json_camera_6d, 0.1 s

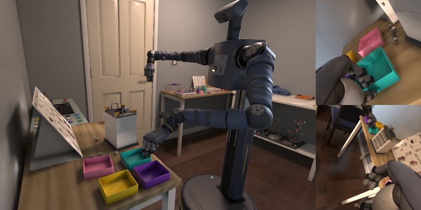R -52 -196 1368, -3 97 26, -7 25 -96, 29, tips 15 25 124, 24 69 125, 6 69 125, -10 40 66, -22 40 59. L -45 219 761, -25 96 12, 80 13 59, 0, tips 15 -38 125, 24 -52 126, 6 -54 125, -10 -40 65, -22 -39 59. Base. Camera 437, 3 -96 -26
{"right": {"position": [-0.052, -0.196, 1.368], "rotation": [0.997, 0.051, -0.064, -0.075, 0.253, -0.965], "gripper": 0.029, "thumb": [0.015, 0.025, 0.124], "index": [0.024, 0.069, 0.125], "middle": [0.006, 0.069, 0.125], "ring": [-0.010, 0.040, 0.066], "little": [-0.022, 0.040, 0.059]}, "left": {"position": [-0.045, 0.219, 0.761], "rotation": [-0.552, -0.237, 0.799, 0.797, 0.133, 0.590], "gripper": 0.000, "thumb": [0.015, -0.038, 0.125], "index": [0.024, -0.052, 0.126], "middle": [0.006, -0.054, 0.125], "ring": [-0.010, -0.040, 0.065], "little": [-0.022, -0.039, 0.059]}, "base": [0.000, 0.000, 0.000]}

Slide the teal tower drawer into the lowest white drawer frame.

{"right": {"position": [-0.052, -0.196, 1.368], "rotation": [0.997, 0.051, -0.064, -0.075, 0.253, -0.965], "gripper": 0.029, "thumb": [0.015, 0.025, 0.124], "index": [0.024, 0.069, 0.125], "middle": [0.006, 0.069, 0.125], "ring": [-0.010, 0.040, 0.066], "little": [-0.021, 0.040, 0.059]}, "left": {"position": [-0.045, 0.219, 0.761], "rotation": [-0.552, -0.237, 0.799, 0.797, 0.134, 0.590], "gripper": 0.000, "thumb": [0.017, -0.055, 0.118], "index": [0.021, -0.043, 0.122], "middle": [0.005, -0.047, 0.122], "ring": [-0.010, -0.040, 0.063], "little": [-0.021, -0.039, 0.056]}, "base": [0.000, 0.000, 0.000]}
